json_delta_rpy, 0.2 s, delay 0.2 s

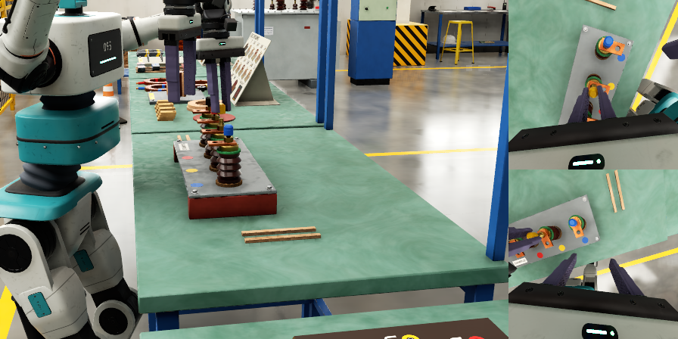R 371 -146 280, 0 0 -100, -11 -99 0, 80. L 418 33 215, 7 -7 -100, -70 -71 0, 21. Base. Camera 761 -1531 532, -16 95 -28, 99 17 0

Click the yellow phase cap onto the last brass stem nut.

{"left": {"position": {"x": -0.1, "y": 0.0, "z": -6.0}, "grip": 0.00}}
